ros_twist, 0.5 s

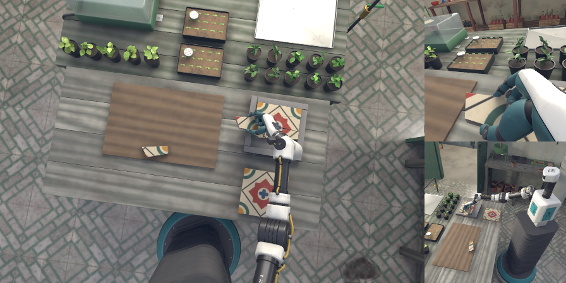R 603 -466 910, 33 65 -68, 90 -44 1, 32, tips 16 14 125, 15 77 125, 7 45 63, -10 43 56, -22 41 51. Base. Camera 465 -252 2042, 10 -3 -99, -32 -95 0

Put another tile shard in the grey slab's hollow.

twist: {linear: {x: -0.095, y: -0.087, z: 0.002}, angular: {x: -0.05, y: 0.04, z: -0.03}}
gripper: {position: 0.017}
thumb: {thumb_x: 0.000, thumb_y: 0.000, thumb_z: 0.000}
index: {index_x: 0.000, index_y: 0.000, index_z: 0.000}
middle: {middle_x: 0.000, middle_y: 0.000, middle_z: 0.000}
ring: {ring_x: 0.000, ring_y: 0.000, ring_z: 0.000}
little: {little_x: 0.000, little_y: 0.000, little_z: 0.000}
cmd_vel: {linear: {x: 0.000, y: 0.000}, angular: {z: 0.000}}
